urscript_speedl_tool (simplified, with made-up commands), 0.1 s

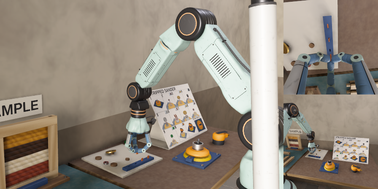R -5 447 1133, -1 100 0, 26 0 -96, 1, tips 0 -10 133, 8 5 133, -6 4 132. Base. Camera 1365, 1 18 98, 100 -3 0

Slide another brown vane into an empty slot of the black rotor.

speedl(in_tool([0.155, -0.049, -0.097, -0.09, -0.11, 1.70]), a=5)
rq_move(255)
set_thumb([0.000, 0.000, 0.000])
set_index([0.000, 0.000, 0.000])
set_middle([0.000, 0.000, 0.000])
set_base([0.000, 0.000, 0.00])
